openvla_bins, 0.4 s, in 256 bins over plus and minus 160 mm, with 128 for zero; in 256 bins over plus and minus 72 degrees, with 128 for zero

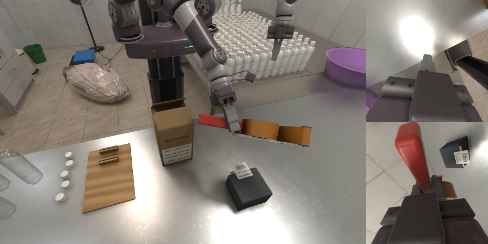R 155 17 541, 25 96 -10, 14 6 99, 26. L 397 -280 768, -1 89 45, -92 -18 34, 0. Base. Camera 690, -1 -71 -71

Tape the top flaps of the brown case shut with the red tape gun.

56 132 84 114 96 138 0 93 147 113 130 133 138 218 128 128 128
